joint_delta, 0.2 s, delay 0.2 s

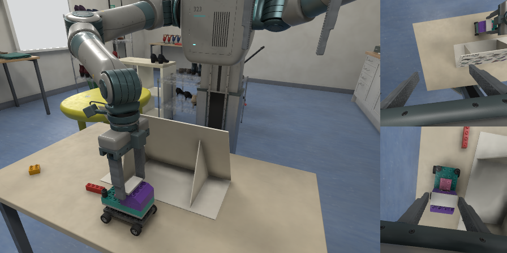R joints 81 9 -102 69 86 -75 -30, 680 -9 866, -1 0 -100, -100 -1 1, 74. L joints 114 50 -95 108 109 -99 58, 551 287 1215, 0 0 -100, 0 -100 0, 128. Torso joints 781. Base. Camera 1050 301 1249, -84 -34 -42, -39 92 3

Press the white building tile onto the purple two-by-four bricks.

R507502503507503493503500 B500500500
